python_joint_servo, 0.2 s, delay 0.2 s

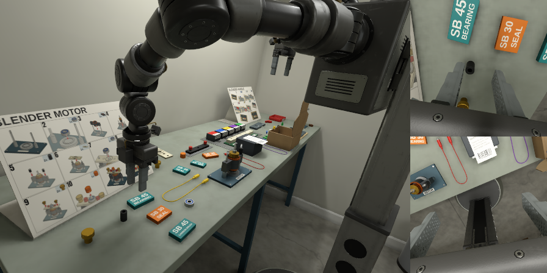R joints 142 12 -118 128 -46 31 -154, 375 -94 429, 0 0 -100, 0 -100 0, 110. L joints 89 82 -123 93 -57 -2 22, 342 616 107, -1 -1 -100, -98 -19 1, 38. Torso joints 915. Base. Camera -152 878 447, 66 -68 -32, -68 -72 11
right.servo_j([2.476, 0.201, -2.068, 2.235, -0.801, 0.536, -2.691])
right.gripper.move(0.110)
left.servo_j([1.557, 1.426, -2.145, 1.630, -0.989, -0.027, 0.386])
left.gripper.move(0.038)
torso.move(0.915)
base.move(0.000, 0.000, 0.000)

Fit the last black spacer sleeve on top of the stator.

right.servo_j([2.476, 0.203, -2.068, 2.237, -0.801, 0.535, -2.691])
left.servo_j([1.440, 1.377, -2.173, 1.440, -0.845, 0.064, 0.284])
